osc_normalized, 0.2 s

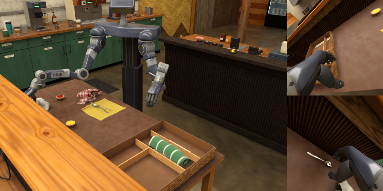R 663 -453 81, 4 -2 -100, 90 -43 5, 46, tips 15 16 124, 24 77 125, 6 78 125, -10 40 66, -21 39 59. L 448 383 173, 0 0 -100, -98 18 0, 75, tips 16 -2 124, 21 -92 125, 4 -92 125, -12 -93 121, -28 -94 108. Base. Camera 1871 869 964, -84 -32 -44, -36 93 0

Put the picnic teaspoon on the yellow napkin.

[0.099, -0.089, -0.067, 0.000, 0.000, 0.000, 0.03, 0.000, 0.000, 0.000, 0.000, 0.000, 0.000, 0.000, 0.000, 0.000, 0.000, 0.000, 0.000, 0.000, 0.000, 0.000, 0.000, -0.002, 0.001, 0.000, 0.000, 0.000, -0.58, 0.000, 0.000, 0.000, 0.000, 0.000, 0.000, 0.000, 0.000, 0.000, 0.000, 0.000, 0.000, 0.000, 0.000, 0.000, 0.000, 0.000, 0.000]
